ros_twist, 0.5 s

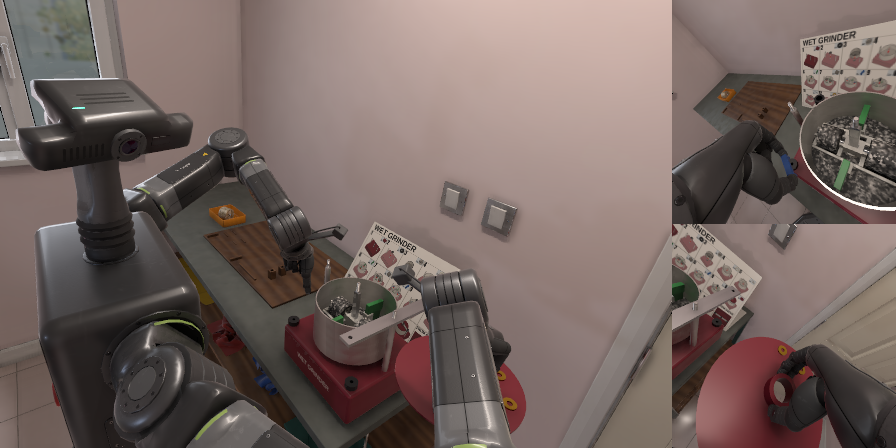R 425 -326 342, 0 0 -100, 100 1 0, 41, tips 15 17 125, 24 73 126, 6 74 125, -10 43 56, -22 42 51. L 390 84 281, 9 -13 -99, -56 -83 6, 15, tips 16 -26 124, 15 -67 125, 6 -45 63, -10 -42 56, -22 -42 51. Base. Camera -46 -549 812, 56 71 -43, 80 -59 8

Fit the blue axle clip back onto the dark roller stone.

right_twist: {linear: {x: 0.000, y: 0.000, z: 0.000}, angular: {x: 0.00, y: 0.00, z: 0.00}}
right_gripper: {position: 0.026}
right_thumb: {thumb_x: 0.000, thumb_y: 0.000, thumb_z: 0.000}
right_index: {index_x: 0.000, index_y: 0.000, index_z: 0.000}
right_middle: {middle_x: 0.000, middle_y: 0.000, middle_z: 0.000}
right_ring: {ring_x: 0.000, ring_y: 0.000, ring_z: 0.000}
right_little: {little_x: 0.000, little_y: 0.000, little_z: 0.000}
left_twist: {linear: {x: 0.036, y: 0.008, z: 0.035}, angular: {x: 0.01, y: 0.11, z: -1.37}}
left_gripper: {position: 0.000}
left_thumb: {thumb_x: 0.000, thumb_y: 0.000, thumb_z: 0.000}
left_index: {index_x: 0.000, index_y: 0.000, index_z: 0.000}
left_middle: {middle_x: 0.000, middle_y: 0.000, middle_z: 0.000}
left_ring: {ring_x: 0.000, ring_y: 0.000, ring_z: 0.000}
left_little: {little_x: 0.000, little_y: 0.000, little_z: 0.000}
cmd_vel: {linear: {x: 0.000, y: 0.000}, angular: {z: 0.000}}
